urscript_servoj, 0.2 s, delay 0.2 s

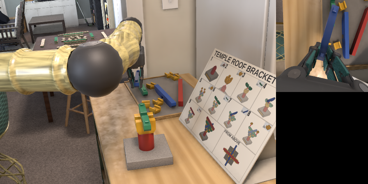R joints 96 43 86 114 94 70 0, 691 -41 139, 10 29 -95, 94 -33 0, 19. Torso joints 643. Camera 401 -1163 560, 23 90 -38, 96 -28 -7
servoj([1.6788, 0.7461, 1.4969, 1.9845, 1.6409, 1.2272, 0.0021])
rq_move(211)
set_torso([0.643])

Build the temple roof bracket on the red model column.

servoj([1.7744, 0.9112, 1.4729, 2.1484, 1.5551, 1.2963, 0.5506])
rq_move(228)
set_torso([0.644])
